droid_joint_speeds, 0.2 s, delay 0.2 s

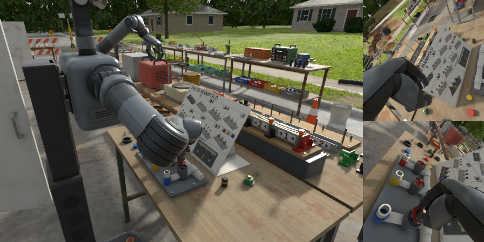R joints -3 81 -35 142 65 -39 -19, 343 -172 117, 0 0 -100, 33 94 0, 4, tips 17 35 123, 24 55 124, 6 56 125, -13 42 58. L joints 19 82 20 123 105 -89 3, 462 298 492, -1 1 -100, -76 66 1, 19, tips 17 -29 124, 25 -65 124, 6 -65 125, -13 -40 67. Torso joints 768. Base. Camera -114 -903 665, 49 78 -39, 85 -53 0

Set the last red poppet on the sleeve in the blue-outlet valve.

[-0.06, -0.04, -0.04, -0.12, 0.08, 0.19, -0.22, 1.00, 0.000, 0.000, 0.000, 0.000, 0.000, 0.000, 0.000, 0.000, 0.000, 0.000, 0.000, 0.000, 0.01, 0.01, -0.02, 0.00, 0.00, 0.01, 0.00, 0.79, 0.000, 0.000, 0.000, 0.000, 0.000, 0.000, 0.000, 0.000, 0.000, 0.000, 0.000, 0.000, 0.000, 0.000, 0.000, 0.00]
